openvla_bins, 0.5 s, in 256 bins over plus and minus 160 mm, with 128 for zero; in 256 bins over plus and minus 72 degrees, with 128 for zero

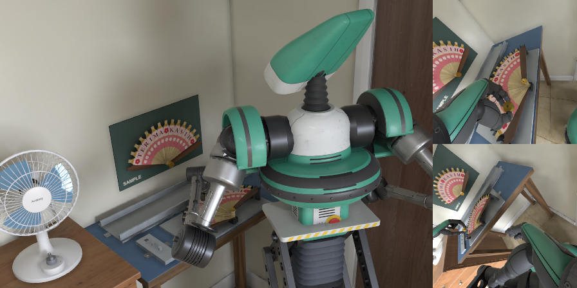R 342 224 1629, -89 41 -20, -16 14 98, 96, tips 15 -12 123, 21 106 124, 4 106 125, -13 107 122, -28 104 102. L -18 230 1697, 8 91 41, -11 41 -90, 18, tips 15 -30 124, 24 -64 125, 6 -62 125, -10 -42 58, -22 -41 53. Base. Camera 1015, -6 -91 -42

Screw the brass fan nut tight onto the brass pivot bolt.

128 128 128 128 128 128 255 128 128 128 128 128 128 128 128 128 128 128 128 128 128 128 169 112 157 126 96 114 8 128 128 128 128 128 128 128 128 128 128 128 128 128 128 128 128 128 128
